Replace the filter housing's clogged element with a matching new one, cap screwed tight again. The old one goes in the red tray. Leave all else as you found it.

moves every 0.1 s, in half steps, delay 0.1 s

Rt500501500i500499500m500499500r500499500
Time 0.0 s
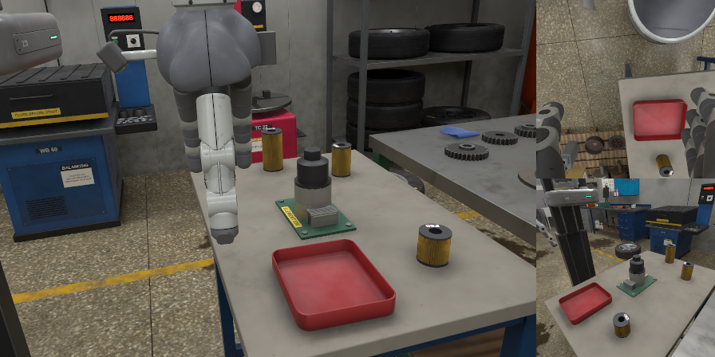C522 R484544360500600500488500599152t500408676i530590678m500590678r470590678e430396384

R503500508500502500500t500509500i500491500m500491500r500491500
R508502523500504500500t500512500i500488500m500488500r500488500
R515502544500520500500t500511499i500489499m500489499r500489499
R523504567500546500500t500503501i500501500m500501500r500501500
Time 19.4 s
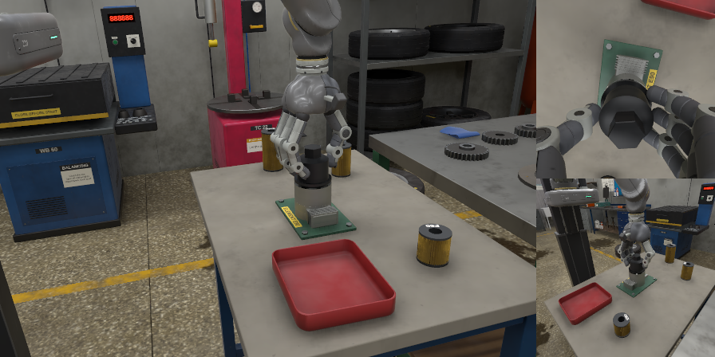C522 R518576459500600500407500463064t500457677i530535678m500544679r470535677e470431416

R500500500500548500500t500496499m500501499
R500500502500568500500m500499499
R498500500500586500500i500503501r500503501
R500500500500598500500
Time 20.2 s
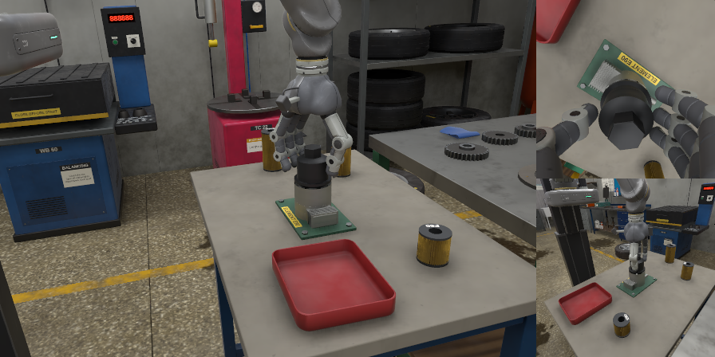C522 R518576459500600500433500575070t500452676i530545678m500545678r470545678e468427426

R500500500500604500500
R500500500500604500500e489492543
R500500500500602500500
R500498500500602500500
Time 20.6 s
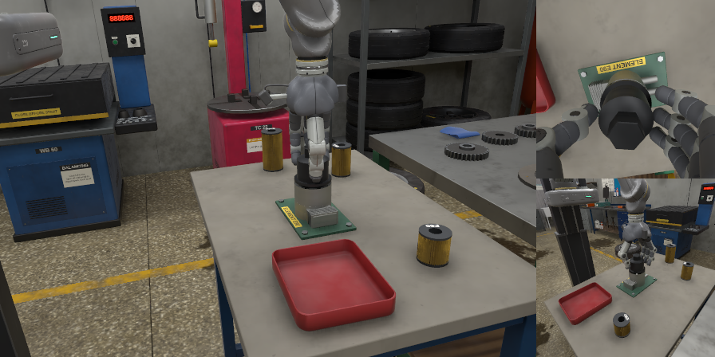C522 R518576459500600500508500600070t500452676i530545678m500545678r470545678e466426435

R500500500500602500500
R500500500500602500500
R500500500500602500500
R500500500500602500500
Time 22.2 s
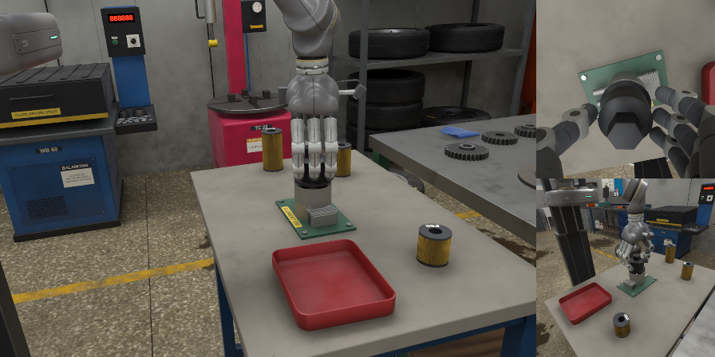C522 R518576459500600501486501401070t500452676i530545678m500545678r470545678e454433472

R500500500500602500500
R500502500500602502500
R500500500500602502500
R500500500498602500500
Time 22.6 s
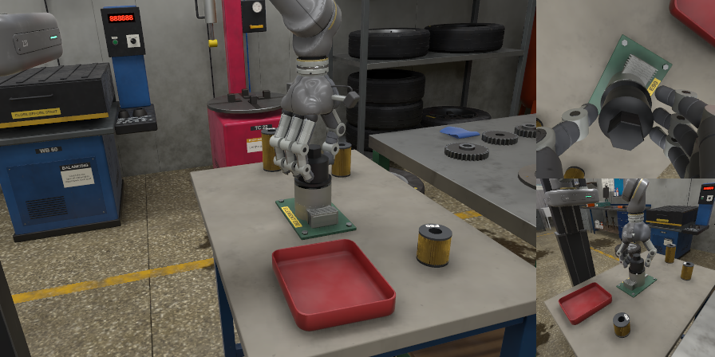C522 R518576459500600501425500434070t500452676i530545678m500545678r470545678e450439482

R498500500498602500500
R500500500500600500500
R500500498500584500500
R500502500500560500500
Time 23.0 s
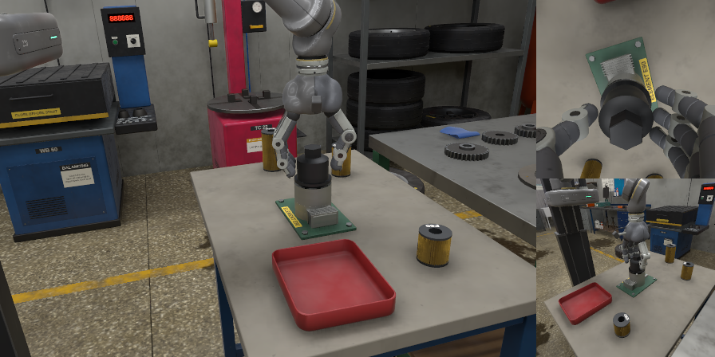C522 R518576459500600500401500515070t500452676i530545678m500545678r470545678e446447489

R500502500500532500500
hold
hold
hold
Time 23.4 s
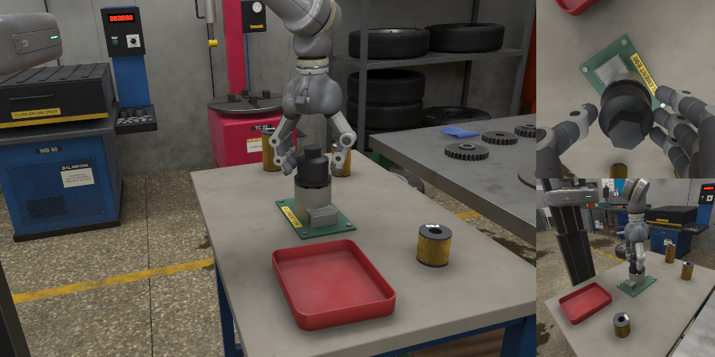C522 R518576459500600500406500535070t500452676i530545678m500545678r470545678e444450492

R498498500500496500500t500505500i500495500m500495500r500495500
hold
R500500500500498500500t500505500i500495500m500495500r500495500
R500500500500496500500t500505500i500494500m500495500r500495500
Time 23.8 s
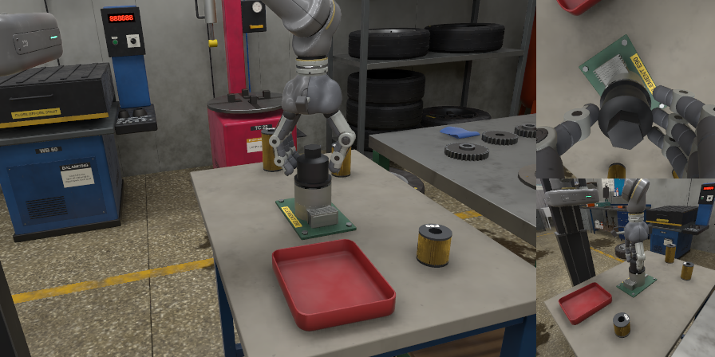C522 R518576459500600500406500533063t500455676i530541679m500542678r470541678e444449492

R500500498500486500500t500505500m500499500r500495500
R500500498500472500500t500506499i500497499m500497499r500497499
R500500500500452500500t500517496i500492498m500490498r500492498e505488490
R500500500500432500500t500528492i500487497m500483497r500487497
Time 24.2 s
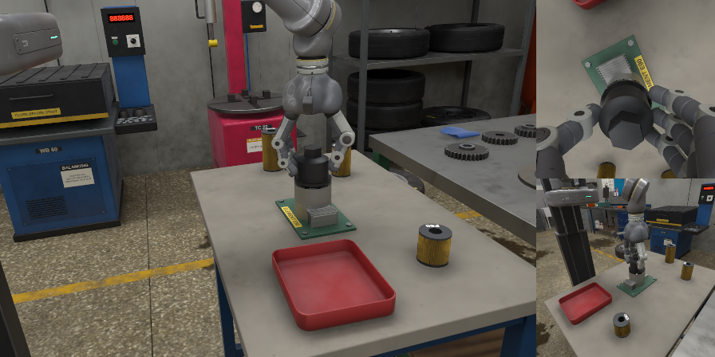C522 R518576459500600500402500518060t500458676i530536678m500541678r470536678e445448491

R498500500500414500500t500528492i500488497m500483497r500488497
R498498500500402500500i500490498m500480496r500490498
R496498498500398500500t500522495i500494499m500483498r500495500
R496498498500396500500t500517496i500497499m500485498r500498500
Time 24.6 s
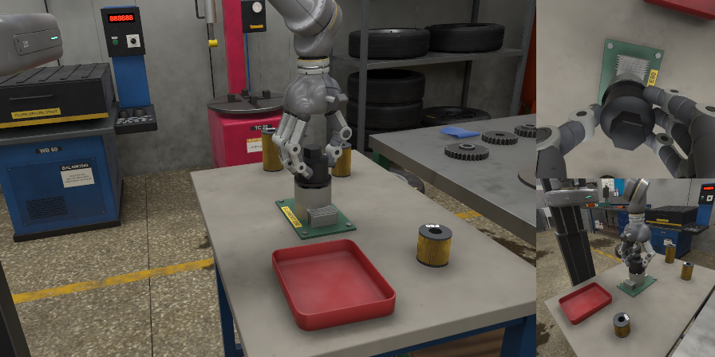C522 R518576459500600500413500452057t500461675i530529677m500542678r470528676e448443485

R498498498500396498500t500514497i500499500m500487499r500500501
R498498496500396498500t500512498i500499500m500489499r500501500
R498498496500396500500t500510499i500500501m500490499r500502500
R500500496500396500500t500509499i500501500
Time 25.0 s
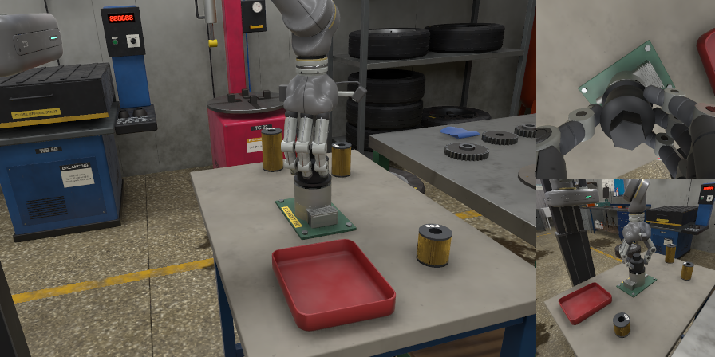C522 R518576459500600500474500403058t500460676i530530677m500542678r470530677e452435477

R500500496500396500500t500508499m500491499r500502500
R500500496500398500500t500507499
R502500496502398500500i500501500
R502500496502396500500m500490498
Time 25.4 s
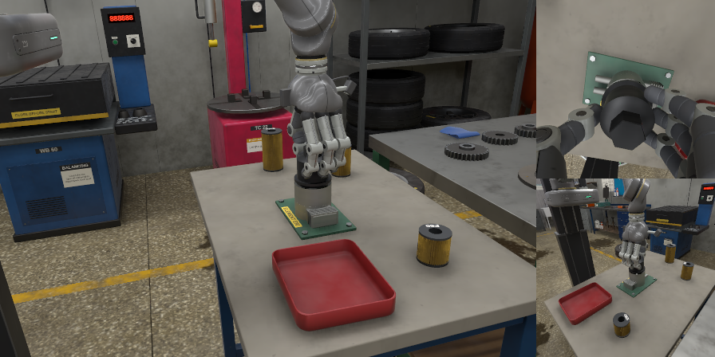C522 R518575459500600500542500409058t500460676i530531677m500542678r470531677e456430467

R502500496500396500500m500489498
R502500498500396500500t500509498i500499500
R504498498500396500500t500510498r500499500
R504498498500396498500
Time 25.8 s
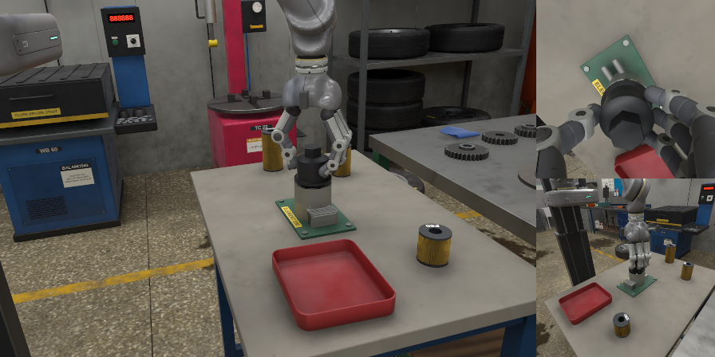C522 R518575459500600500597500477058t500459676i530531677m500541678r470531677e459427457

R502500500500396498500e512494463
R502500500500396500500
R504500500500396500500
R504498500500398500500
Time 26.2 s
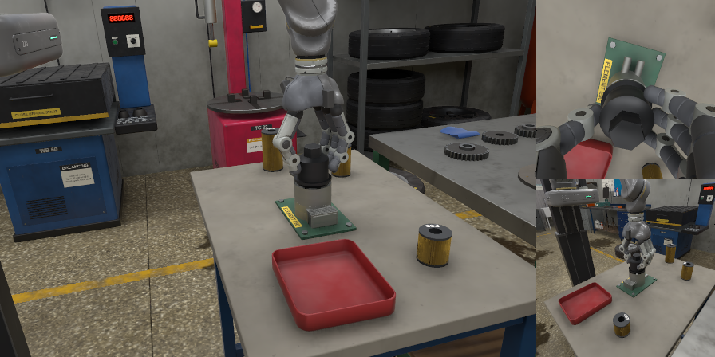C522 R518575459500600500584500554058t500460676i530531677m500541678r470531677e462425448

R502498502500398500500
R502500502500396500500t500509498m500490499
R502498502500396500500r500501500
R502498502502396500500
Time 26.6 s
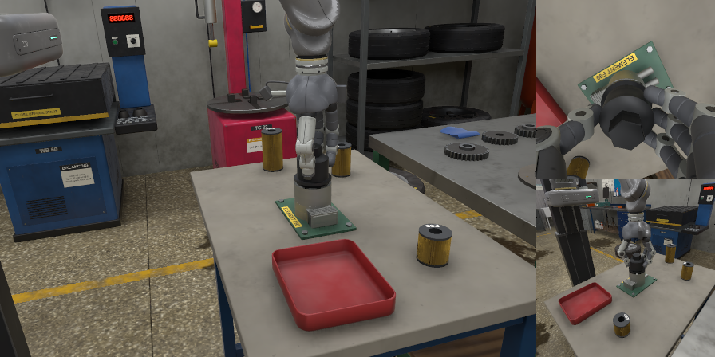C522 R518575459500600500520500598058t500459676i530531677m500541678r470531677e465425439

R500500502500396500500
R500500502500396500500
R500500502500396500500
R500498502500396500500
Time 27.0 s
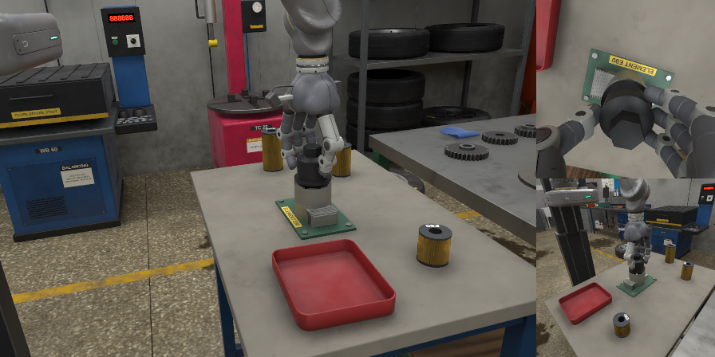C522 R518575459500600500443500582058t500459676i530531677m500541679r470531677e467426430

R498498502500398500500e505506470
R498498502500398500500t500510498m500489498r500499500
R498496500500396500500
R498496500500400500500
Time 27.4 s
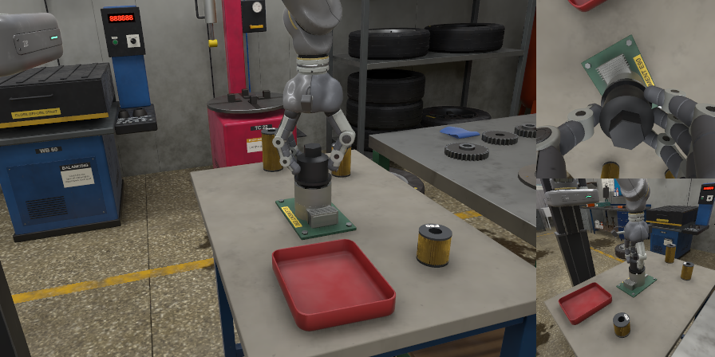C522 R518575459500600500403500526058t500459676i530531677m500541679r470531677e469428422

R498496500500418498500
R498498500500440500500
R500498500500466500500
hold
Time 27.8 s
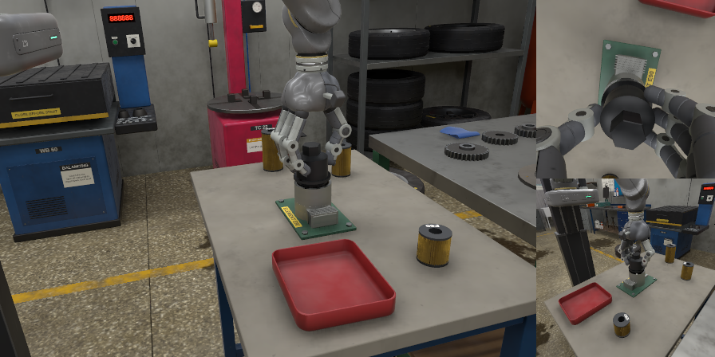C522 R518574459500600500408500461058t500460676i530531677m500542679r470531677e470430416

hold
R500486500500506500500t500508499
R500470500500512500500
R498454500500530500500
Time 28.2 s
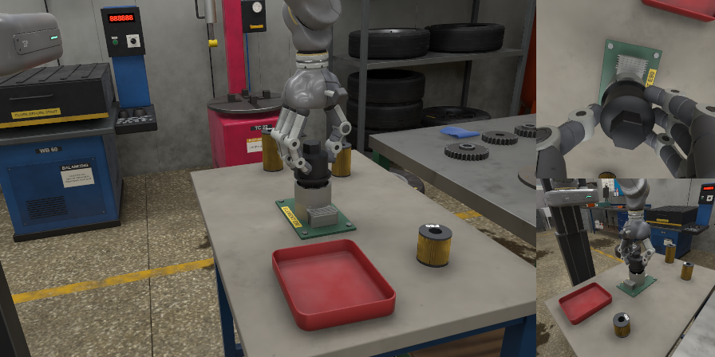C522 R518572459500600500408500461058t500460676i530531677m500542679r470531677e469429415

R496444500500548502500
R488452497500556502500
R474468495500556500500
R460486494498558500500m500490498r500501500
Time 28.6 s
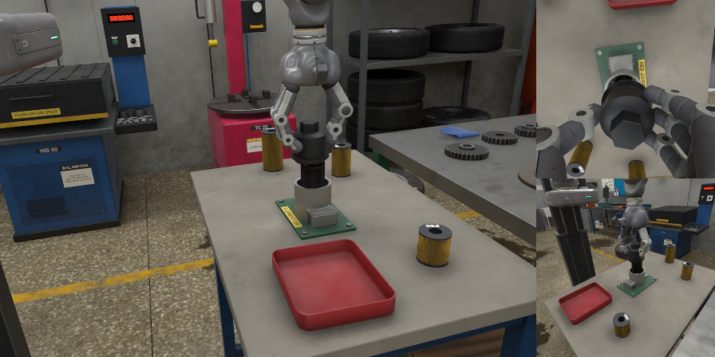C522 R516562459500600500400500497058t500460676i530531677m500542679r470531677e464421416

R451500493500560500500
R447510490500560502500
R449514490500562502500t500507499m500489498
R449516490500562500500
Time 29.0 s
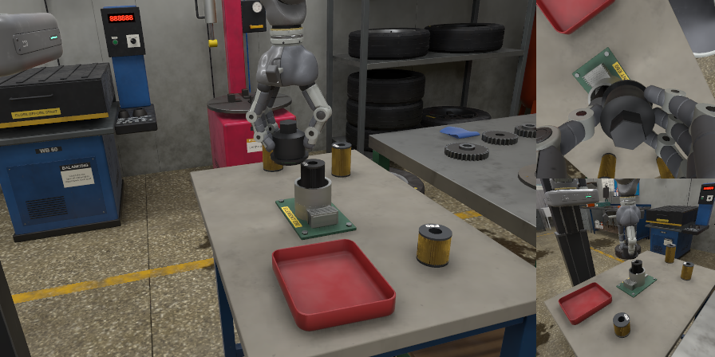C522 R505562457500600500409500542058t500460676i530531677m500542678r470531677e460414420

R447522492500558500500
R441538489500546502500
R439556489500532502500
R449578490500516500500
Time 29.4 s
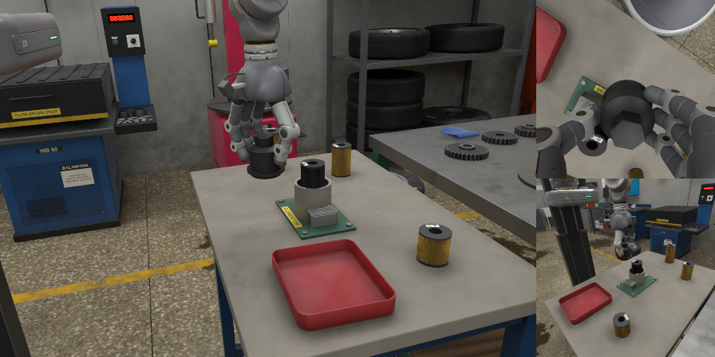C522 R493569455500600500433500574058t500460676i530531677m500542678r470532677e457411427

R462590494
R478588496
R492576497
R498552500
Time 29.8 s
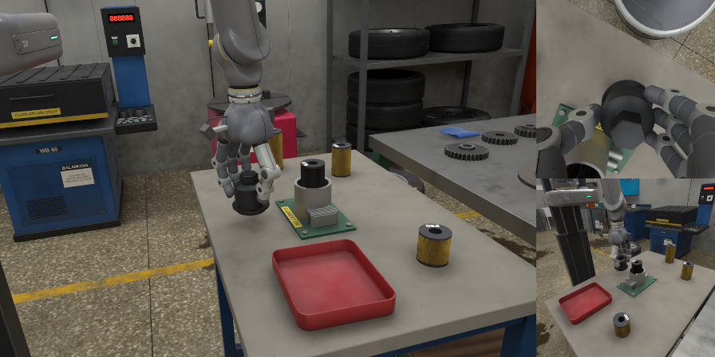C522 R486586453500600500436500577058t500460676i530531677m500542678r470532677e464422436

R498530500
R500514500
hold
R500500500
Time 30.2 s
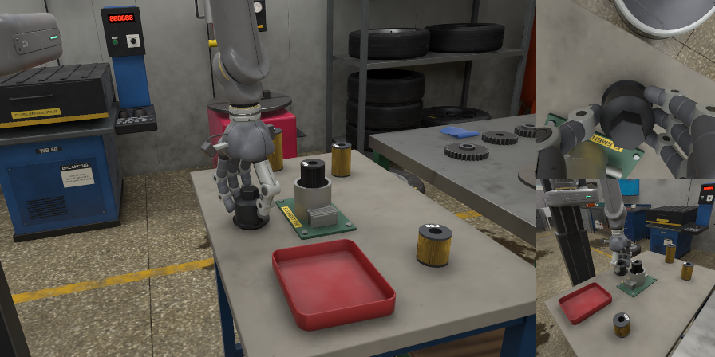C522 R486595453500600500436500577058t500460676i530531677m500542678r470532677e467429440

hold
Rt500506499m500491499
R500500500t500502500m500497500
R500498500t500499500i500501500m500501500r500501500
Rt500498500i500502500m500502500r500502500
R500496500t500497500i500504500m500503500r500504500
R500482500t500496500i500505500m500504500r500505500
R502466500t500488500i500517501m500511500r500516501
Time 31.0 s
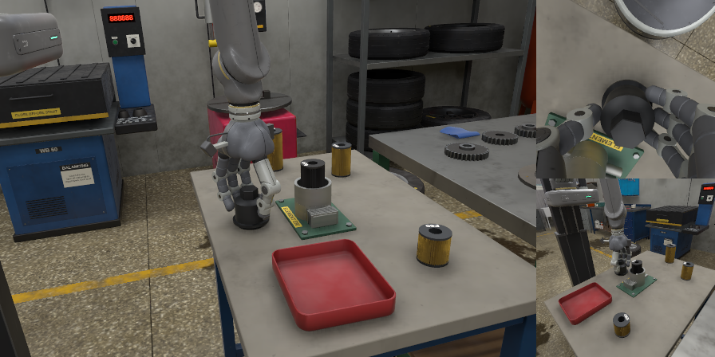C522 R486594453500600500436500577064t500458676i530534677m500545679r470534677e467429440

R506450501t500481500i500524501m500518500r500523501
R514438502t500481500i500523501m500517500r500523501
R540434506i500515500m500509500r500515500e479460468
R565438511m500502499e488474464
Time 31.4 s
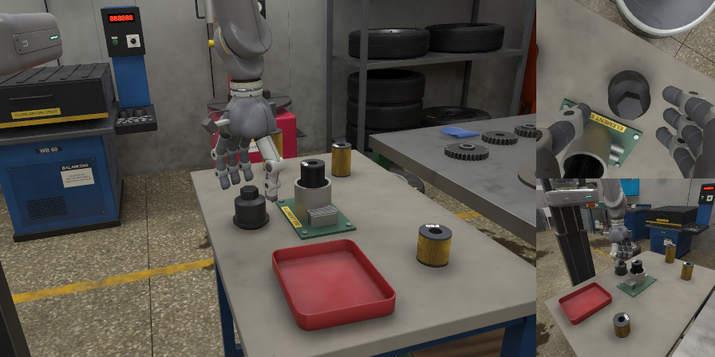C522 R488582454500600500436500577098t500441676i530557679m500562679r470557678e463420435

R585444515
R591448514
R587456514
R577466514
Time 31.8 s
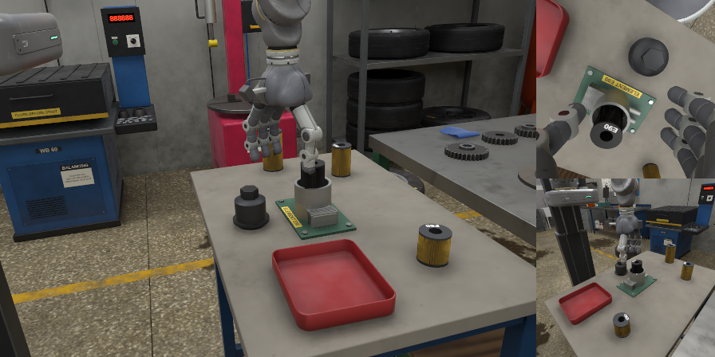C522 R507569457500600500436500577102t500436676i530561678m500562678r470561678e462417428

R557484512
R536500506
R516504502
hold
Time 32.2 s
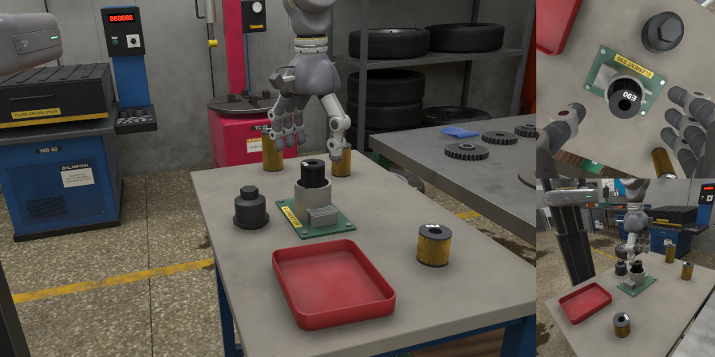C522 R518567459499600500436500577102t500436676i530561678m500562678r470561678e464421426

hold
hold
R502514498t500510500i500493500m500491500r500492500
R502532498t500513500i500489500m500488500r500488500
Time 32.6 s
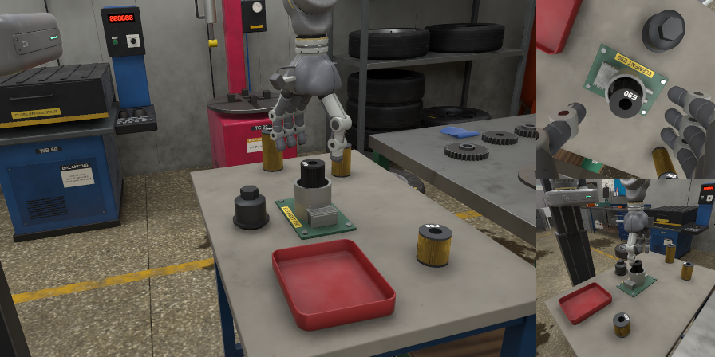C522 R518566459500600500436500577102t500436676i530561678m500562678r470561678e464421426

R500544498i500489500m500488500r500488500
R500546500i500489500m500488500r500488500
R500536500500500498500t500504500i500488500m500488500r500488500
R500524500t500505500i500488500m500488500r500488500
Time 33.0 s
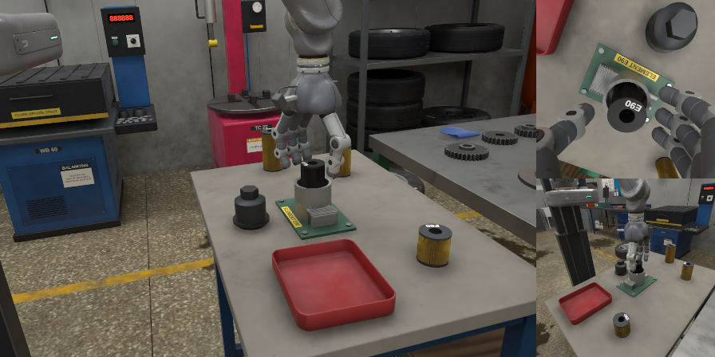C522 R518575459500600500436500577078t500448676i530550678m500549678r470548678e468427427

Rt500511500i500488500m500488500r500488500
R500502500t500511500i500487500m500488500r500488500
Rt500512500i500488500m500488500r500489500
Rt500512500i500494500m500501500r500495500
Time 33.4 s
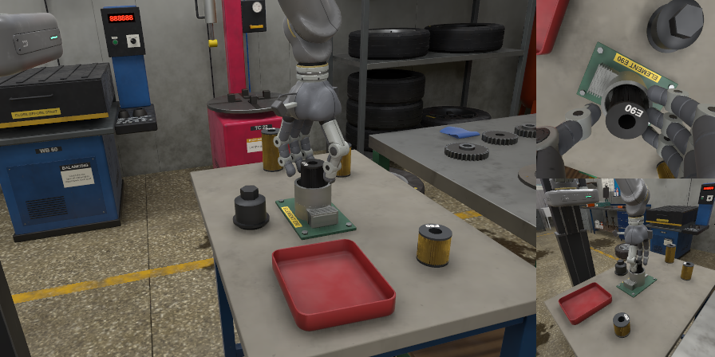C522 R518578459500600500436500577056t500456676i530535679m500535678r470534678e469429428

R500500498i500499500m500499500r500499500
Rt500506498i500497499m500495499r500497499
Rt500514495i500491497m500487497r500491497
Rt500525490i500485495m500481495r500485495
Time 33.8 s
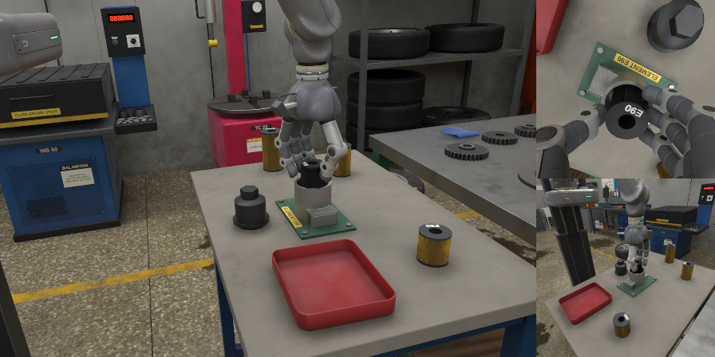C522 R518578459500600500436500577045t500466676i530528678m500535679r470528678e469429428

R500492500t500526490i500487496m500480495r500487496
R500482500t500527490i500488497m500475494r500488497
R500472500t500525491m500472493r500492499
R498464500t500523492r500494499
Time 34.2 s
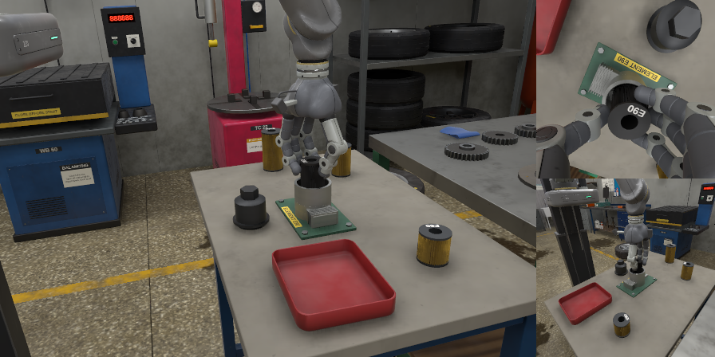C522 R518576459500600500436500577042t500470674i530519676m500536679r470517675e468428428

R500450500t500521493i500493498m500474493r500495499
R500444500t500519494i500495498m500479495r500497499
R500450500t500516495i500496499m500481495r500498499
R500462498t500515496i500497499r500499500
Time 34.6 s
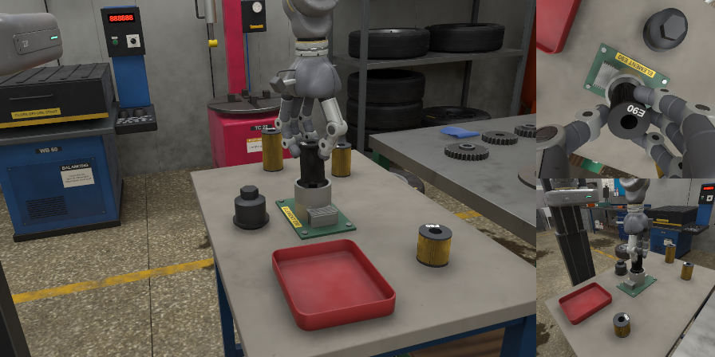C522 R518566459501600500436500577043t500469675i530518676m500535679r470517676e465421426

R500478498t500513497m500479495r500499500
Ri500498500
R500504502t500512497m500480495r500499500
Rt500512497i500499500m500481496r500501500
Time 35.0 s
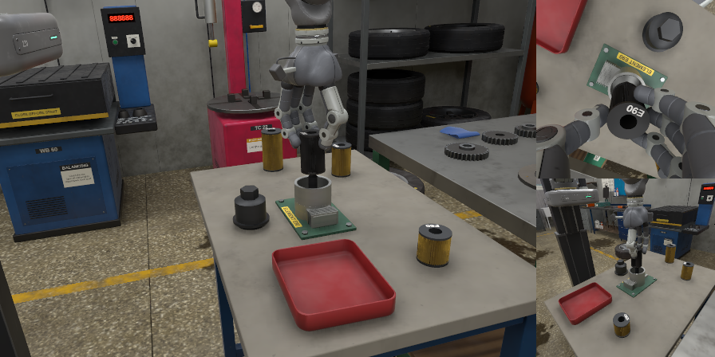C522 R518562459501600500436500577043t500468675i530518676m500535679r470517676e463418425

R498500498t500510497m500484496
R499492490
R500486478500500502500t500509498i500500499m500483496r500501500
R499490452
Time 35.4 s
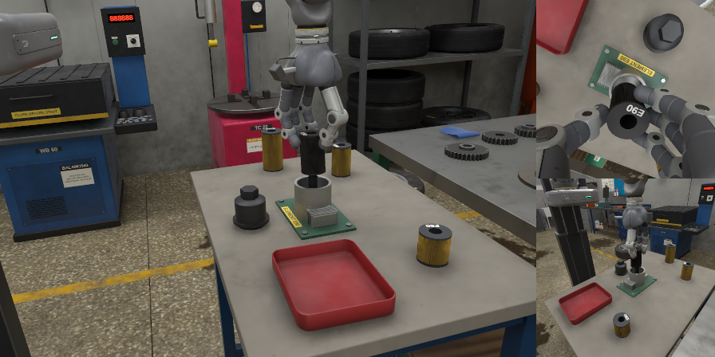C522 R518562458501600500436500577043t500468675i530519676m500535679r470518676e462418425

R500502426502500502500
R500514409t500511497i500498500m500481495r500499500
R501522401
R499526401502500502500t500512497
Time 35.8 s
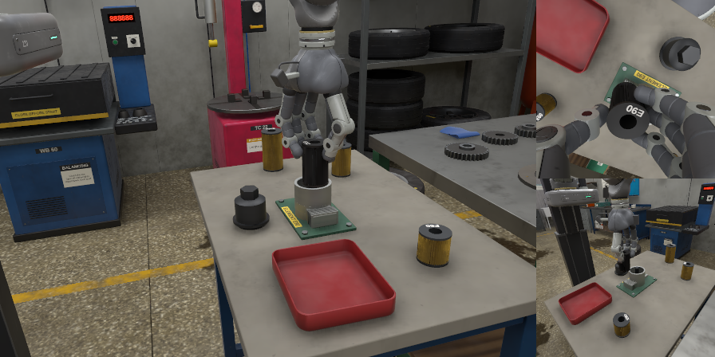C522 R518562443499600501436499577044t500468675i530519676m500535679r470518676e462417415

R499526401
R501526400t500511497
R501526400
R499530403t500510498
